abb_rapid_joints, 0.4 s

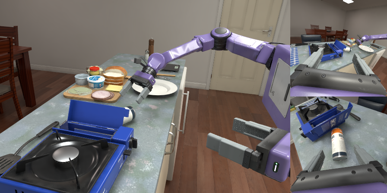R joints 104 37 60 79 138 31 -59, 674 -96 112, 42 67 -62, 85 -53 0, 94. L joints 5 9 -112 139 54 125 -76, 345 387 274, 83 -56 -7, -56 -83 -3, 94. Torso joints 782. Camera 432 823 522, 17 -90 -39, -98 -21 5
T_ROB_R: MoveAbsJ [103.7,37.0,59.6,78.6,138.4,31.4,-59.4], vmax, fine, tool0;
T_ROB_R: g_MoveTo 94.0;
T_ROB_L: MoveAbsJ [4.6,8.8,-112.2,139.3,54.0,125.0,-76.0], vmax, fine, tool0;
T_ROB_L: g_MoveTo 94.0;
Set_torso [781.7];

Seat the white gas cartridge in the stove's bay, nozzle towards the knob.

T_ROB_R: MoveAbsJ [101.4,31.4,59.1,73.4,138.1,31.6,-58.2], vmax, fine, tool0;
T_ROB_R: g_MoveTo 83.0;
T_ROB_L: MoveAbsJ [4.6,8.8,-112.2,139.0,53.9,124.9,-76.1], vmax, fine, tool0;
